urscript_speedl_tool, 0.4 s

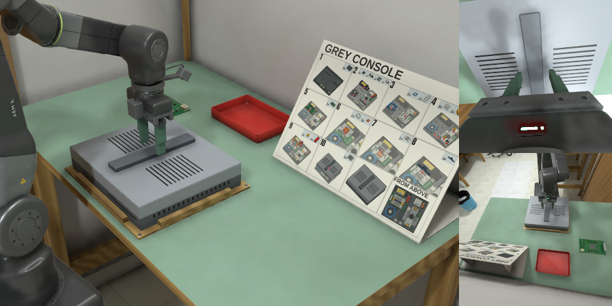R -169 645 1113, 0 100 0, 63 0 -78, 56. Base. Camera 734, 0 52 86, 100 0 0

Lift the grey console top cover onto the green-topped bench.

speedl(in_tool([0.000, 0.001, 0.031, 0.00, 0.00, 0.00]), a=5)
rq_move(125)
set_base([0.000, 0.000, 0.000])
